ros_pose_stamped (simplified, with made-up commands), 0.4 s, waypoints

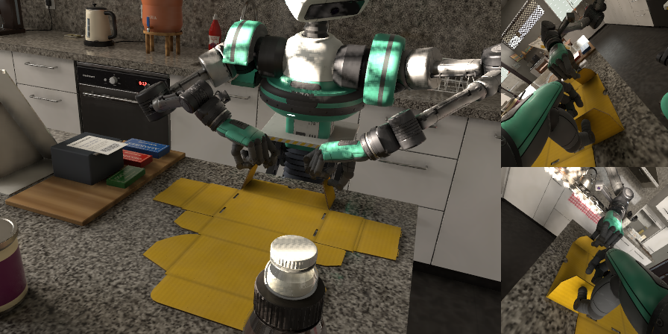R 429 -17 47, 0 28 -96, 1 96 28, 14, tips 17 28 106, 17 70 107, 6 44 74, -10 40 66, -22 39 60. L 433 135 48, 2 -28 -96, -1 96 -28, 13, tips 17 -29 105, 17 -70 107, 6 -44 75, -10 -40 66, -22 -39 60. Base. Camera 1341 289 474, -86 -31 -40, -36 93 5
right_pose: {position: {x: 0.4289, y: -0.0171, z: 0.0470}, orientation: {x: 0.005, y: 0.990, z: 0.140, w: 0.001}}
right_gripper: {position: 0.0136}
right_thumb: {thumb_x: 0.0175, thumb_y: 0.0283, thumb_z: 0.1058}
right_index: {index_x: 0.0170, index_y: 0.0702, index_z: 0.1072}
right_middle: {middle_x: 0.0063, middle_y: 0.0436, middle_z: 0.0742}
right_ring: {ring_x: -0.0100, ring_y: 0.0401, ring_z: 0.0660}
right_little: {little_x: -0.0216, little_y: 0.0391, little_z: 0.0597}
left_pose: {position: {x: 0.4329, y: 0.1348, z: 0.0481}, orientation: {x: -0.005, y: 0.990, z: -0.143, w: 0.010}}
left_gripper: {position: 0.0130}
left_thumb: {thumb_x: 0.0170, thumb_y: -0.0289, thumb_z: 0.1052}
left_index: {index_x: 0.0171, index_y: -0.0703, index_z: 0.1072}
left_middle: {middle_x: 0.0061, middle_y: -0.0436, middle_z: 0.0747}
left_ring: {ring_x: -0.0101, ring_y: -0.0401, ring_z: 0.0663}
left_little: {little_x: -0.0217, little_y: -0.0391, little_z: 0.0597}
base: {forward: 0.0000, left: 0.0000, turn_left: 0.000}

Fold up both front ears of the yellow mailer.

right_pose: {position: {x: 0.4270, y: 0.0095, z: 0.0413}, orientation: {x: 0.004, y: 0.964, z: 0.265, w: 0.001}}
right_gripper: {position: 0.0186}
right_thumb: {thumb_x: 0.0175, thumb_y: 0.0233, thumb_z: 0.1078}
right_index: {index_x: 0.0170, index_y: 0.0703, index_z: 0.1072}
right_middle: {middle_x: 0.0063, middle_y: 0.0438, middle_z: 0.0748}
right_ring: {ring_x: -0.0100, ring_y: 0.0402, ring_z: 0.0668}
right_little: {little_x: -0.0212, little_y: 0.0383, little_z: 0.0597}
left_pose: {position: {x: 0.4299, y: 0.1105, z: 0.0445}, orientation: {x: -0.005, y: 0.969, z: -0.246, w: 0.011}}
left_gripper: {position: 0.0184}
left_thumb: {thumb_x: 0.0170, thumb_y: -0.0239, thumb_z: 0.1072}
left_index: {index_x: 0.0170, index_y: -0.0703, index_z: 0.1072}
left_middle: {middle_x: 0.0060, middle_y: -0.0436, middle_z: 0.0748}
left_ring: {ring_x: -0.0101, ring_y: -0.0409, ring_z: 0.0661}
left_little: {little_x: -0.0215, little_y: -0.0392, little_z: 0.0596}
base: {forward: -0.0003, left: 0.0001, turn_left: 0.000}
